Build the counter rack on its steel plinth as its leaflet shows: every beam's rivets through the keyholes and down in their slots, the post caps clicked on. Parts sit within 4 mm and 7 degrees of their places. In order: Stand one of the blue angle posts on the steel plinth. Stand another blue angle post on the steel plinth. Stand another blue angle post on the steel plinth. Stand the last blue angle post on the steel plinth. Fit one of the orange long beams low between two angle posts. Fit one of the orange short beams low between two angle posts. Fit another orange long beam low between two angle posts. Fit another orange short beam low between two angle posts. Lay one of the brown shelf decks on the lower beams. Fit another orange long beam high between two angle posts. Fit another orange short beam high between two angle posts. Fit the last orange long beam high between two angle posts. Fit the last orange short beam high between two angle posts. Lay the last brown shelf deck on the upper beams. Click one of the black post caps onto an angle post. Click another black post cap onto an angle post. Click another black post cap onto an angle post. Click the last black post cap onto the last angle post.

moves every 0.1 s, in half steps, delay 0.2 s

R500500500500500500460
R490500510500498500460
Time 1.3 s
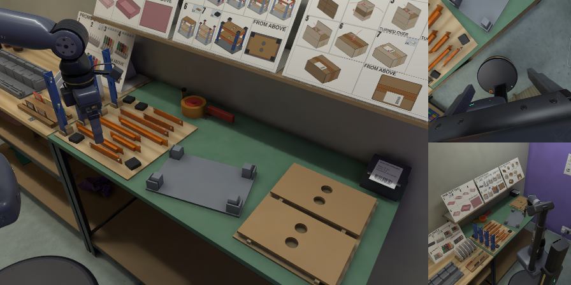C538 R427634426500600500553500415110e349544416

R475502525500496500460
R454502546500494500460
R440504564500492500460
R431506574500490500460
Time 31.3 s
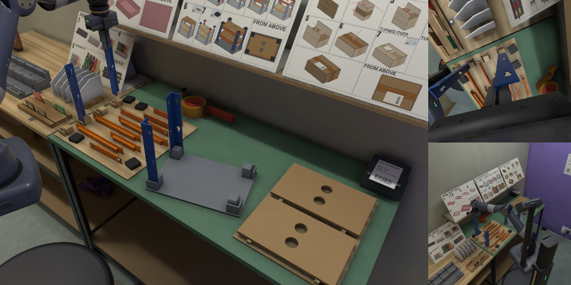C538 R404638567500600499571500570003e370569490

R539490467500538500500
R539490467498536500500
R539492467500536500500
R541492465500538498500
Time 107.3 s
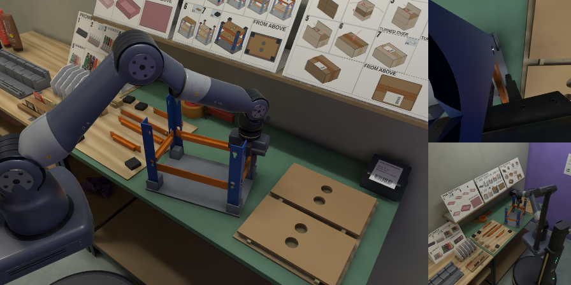C538 R530685447500600499593500464026e463581422

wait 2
R498474498
R498448498500498500500
R500420494502494500500
R504404490500490500520
R511396482500480500500
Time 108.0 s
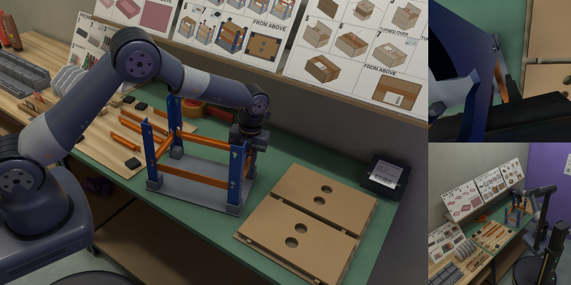C538 R530678446500600499594500465026e460577420

R515402475500472502500
R519414467500468502500
R519432467500466500500
R523458463500464500500
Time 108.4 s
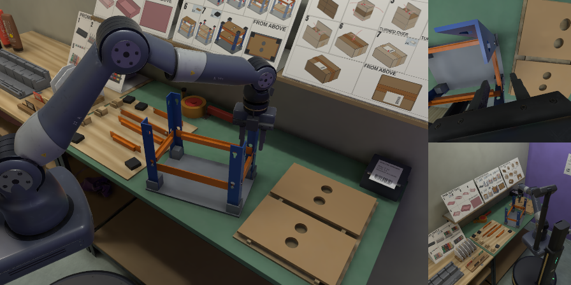C538 R533657442499600500598500481046e457572416

R526482457500464500500
R530510453500464500500
R530526451500464500500
R532546447500464500500
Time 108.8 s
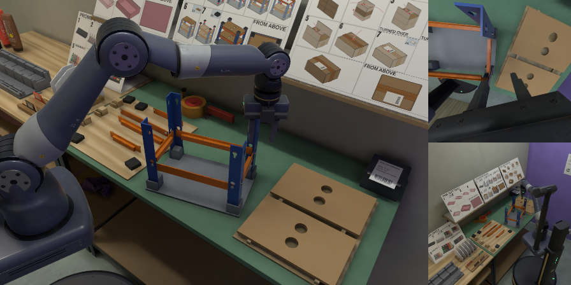C538 R539649434499600500600501508046e460574413

R534556447500464500500
R536568445500462500500
R536572445500464498500
R534576443500464498500
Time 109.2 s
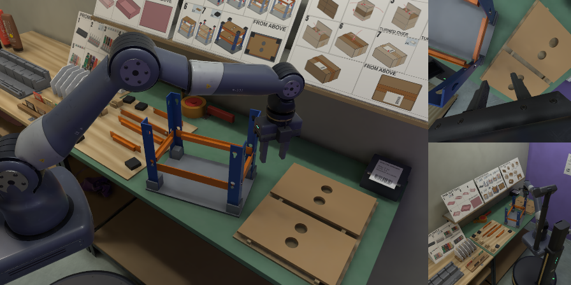C538 R547660423499600500593501536046e467582408

R534578443500464498500
R534576445500464498500
R534574445500464500500
R532570447500466500500
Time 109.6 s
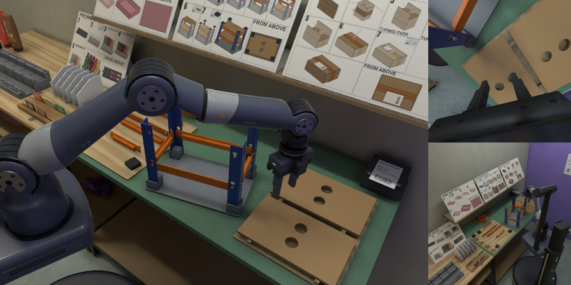C538 R554678410499600500580501560046e475594403

R528562455500470498500
R519546467500478498500
R513530476500486500500
R506512488
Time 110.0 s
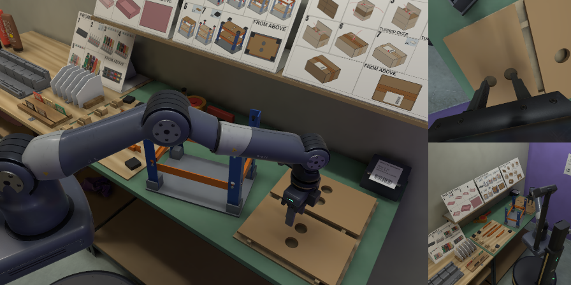C538 R561692400499600500563501578046e481609398

R500502498500498498500
R498498500
hold
R498500500
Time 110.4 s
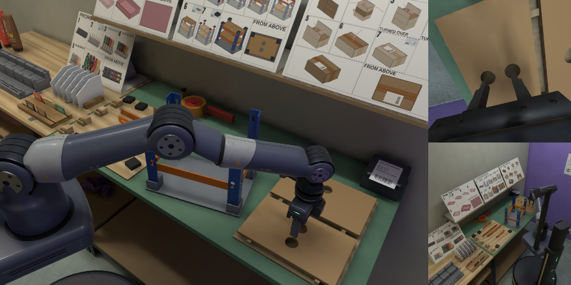C538 R563695398500600500559500581046e482611397

R498512502
R498528502
R498538500
R498540500
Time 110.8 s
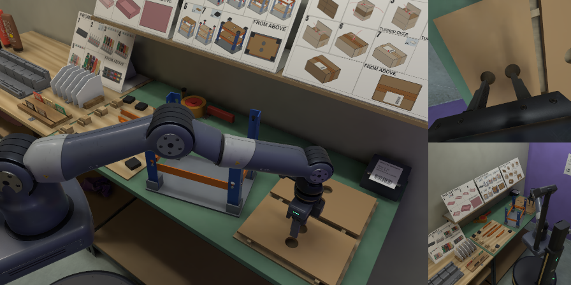C538 R563697398500600500559500580046e482613397

R498534500
R498522500
R498510500
hold
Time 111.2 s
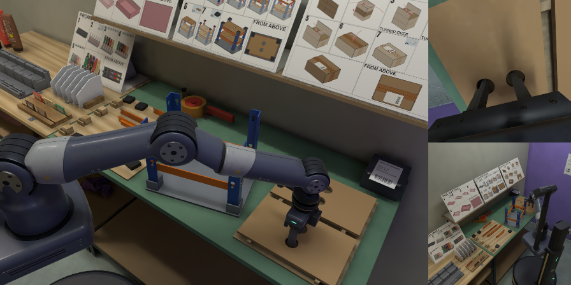C538 R562706398500600500559500580046e483617397

hold
R498498500500500500460
R498498500500500500460
R498498500500500500460
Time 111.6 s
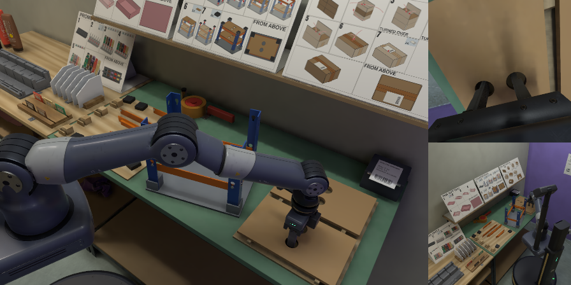C538 R562707398500600500559500580045e483618397

R498498500500500500464
hold
hold
hold
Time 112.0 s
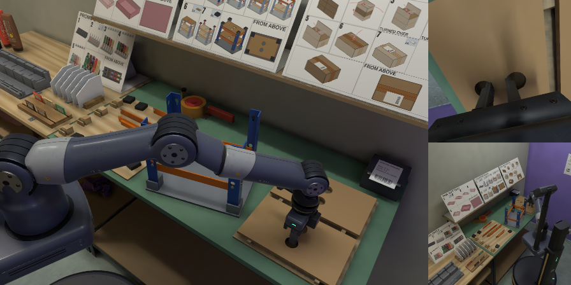C538 R562707398499600500559501580023e483618397

hold
R498474500
R498446500
R496414498
R492396498
R490388498
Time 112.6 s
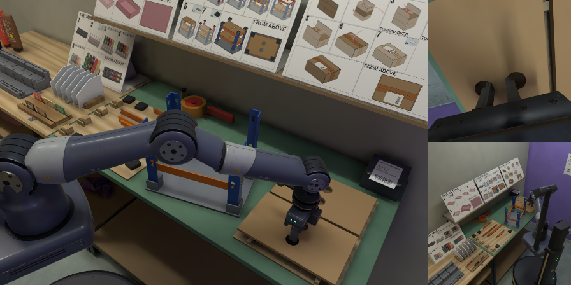C538 R562699398499600500559501580023e482611397

R490386498
R488390498
R488388498
R490390498
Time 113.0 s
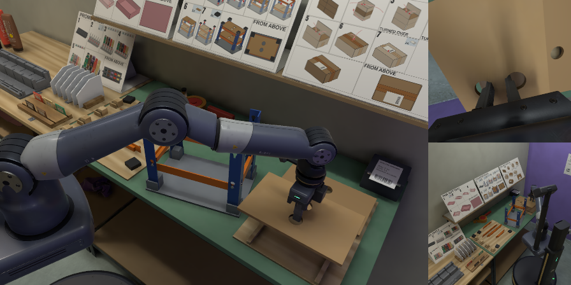C538 R561676397500600500559500580023e477598397

R488388500
R480394507
R469402519
R455426538500496500500
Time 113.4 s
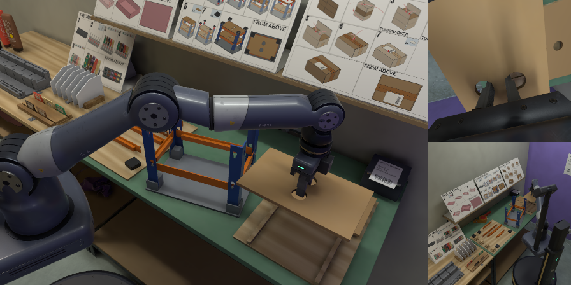C538 R559652397500600500560500580023e473590397

R440450556500494500500
R430472568500494500500
R425486573500494500500
R421492577500492500500
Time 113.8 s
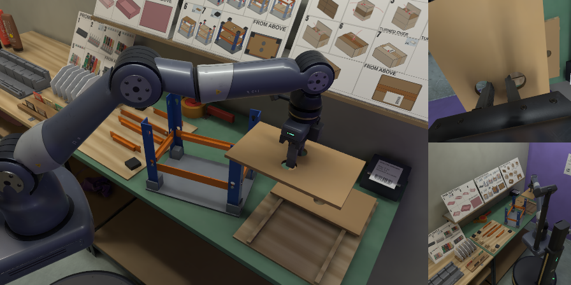C538 R548638407500600500557500582023e462575402

R423494575500492500500
R423494575500492500500
R421494577500492502500
R421496575502490502500
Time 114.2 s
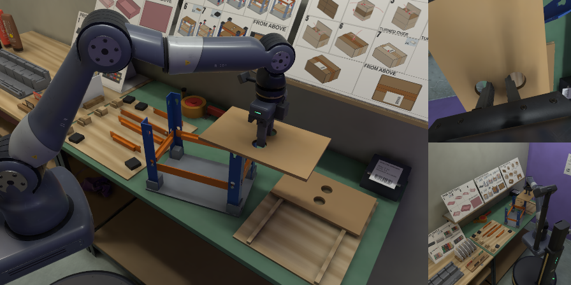C538 R532638424500600499553501585023e448563408

R421500573502490500500
R421504571500488500500
R419506571500486502500
R424506563502488502500
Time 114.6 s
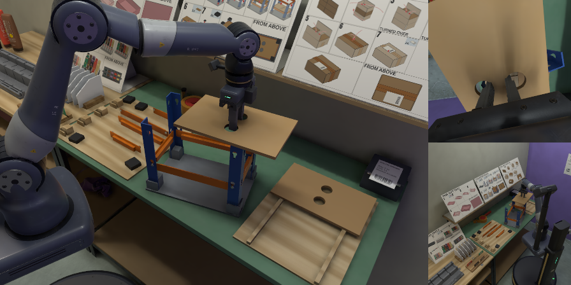C538 R515638441500600499546500589023e437556413

R432504558502488500500
R448502542500492500500
R467500527500494502500
R484500511
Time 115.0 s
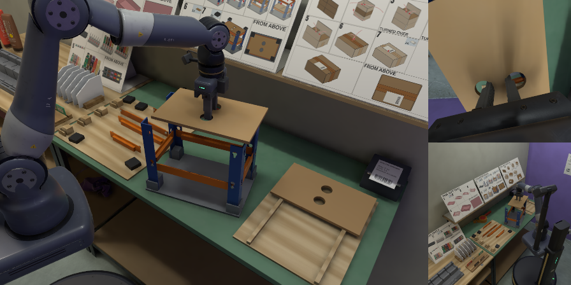C538 R499640454500600499538501593023e429553416

hold
hold
hold
hold
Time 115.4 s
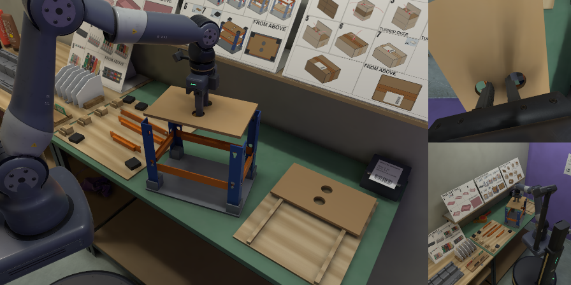C538 R496640457499600500536501593023e428553416

R500516498
R500538496
R500564498
R500582498
R500594498
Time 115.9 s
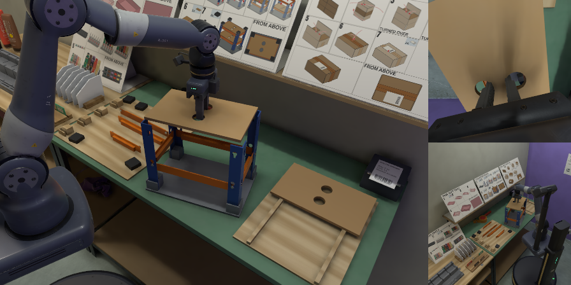C538 R496646457499600500536501593023e431554418

R500600498
R498590498
R498578498
R498558498
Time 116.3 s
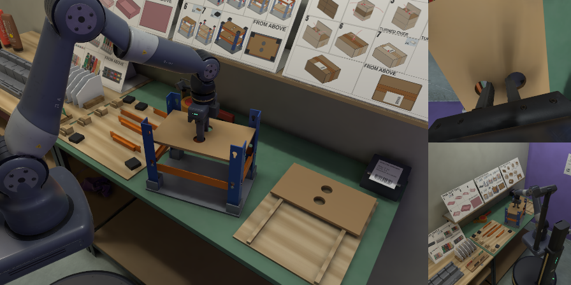C538 R496668457499600499536501593023e439560423

R498542498
R498530498
R498524498
R498512498
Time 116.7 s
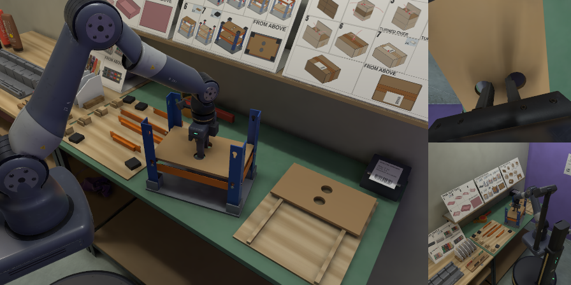C538 R496681457499600500536501593023e444565425

hold
hold
hold
R500498498500500500518
hold
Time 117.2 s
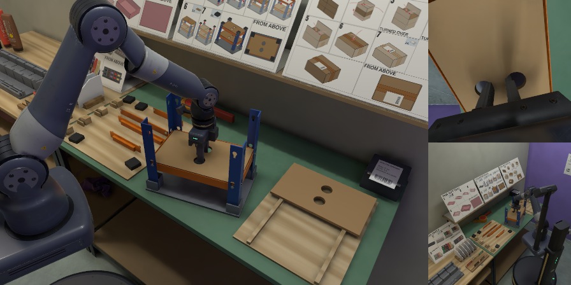C538 R496683457499600500536501593023e444565426

hold
hold
hold
hold
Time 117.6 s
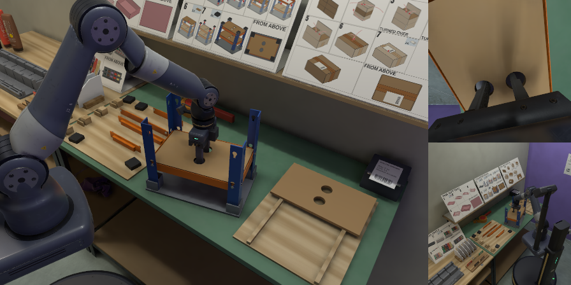C538 R496683457499600500536501593041e444565426

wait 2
R498476500
R496450502
R492428512500502498500
R485414525500506498494
R474412545500508500500
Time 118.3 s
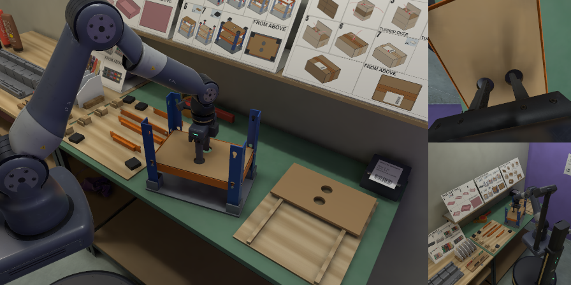C538 R496676457499600500536501593041e440561424

R466420559500510500500
R464428565500512500500
R462430567500512500500
R462432567500512500500
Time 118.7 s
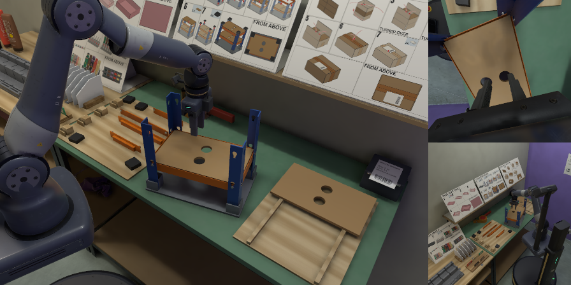C538 R490658468500600499542500591035e431557425

R460434569502514500500
R456438568502514502500
R456446566500512502500
R460464557500510500500
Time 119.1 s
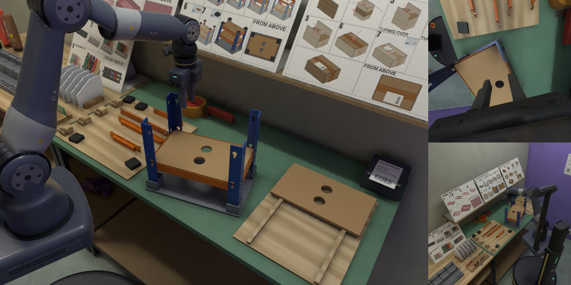C538 R482643484501600500552500586035e425555428

R462478545502508500500
R471490531502506500500
R475500523500504500500
R465520529500504500500
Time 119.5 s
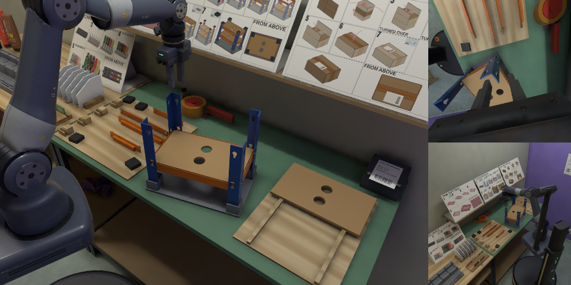C538 R474636496500600500557500582035e422556432

R451538538
R442556542500502500500
R441568538500502500500
R443578534502502500500
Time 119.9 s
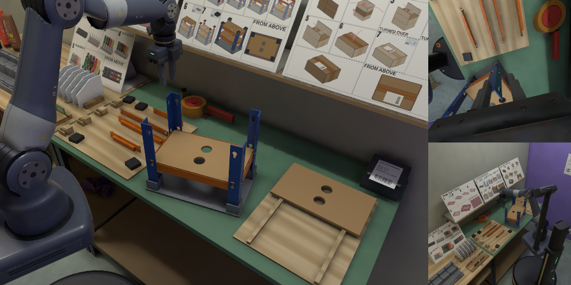C538 R465642503501600499560500580035e420558437

R445580532
R447580530
R447582530
R447582528
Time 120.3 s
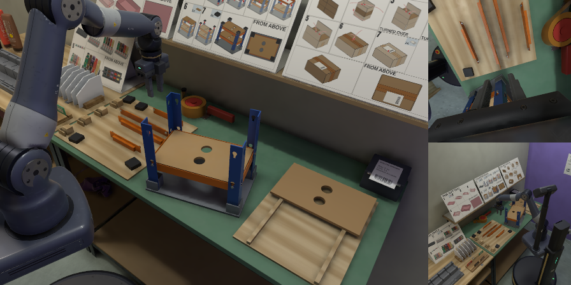C538 R452660511501600500561500580035e418562445

R449582528
R453574524
R457566521
R469548515
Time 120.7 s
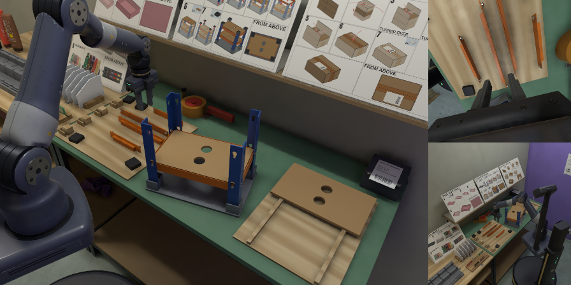C538 R441678518501600500561500580035e416570456

R482530509
R490512504
R496502500
hold
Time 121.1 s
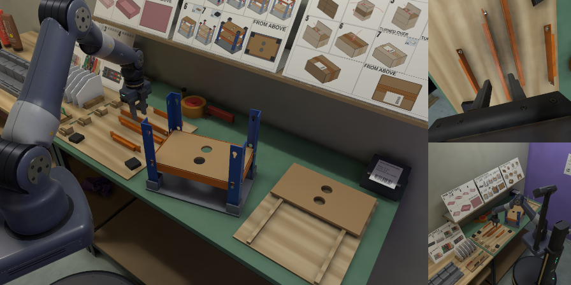C538 R435688521501600500561500580035e414574460

hold
hold
hold
R502498498
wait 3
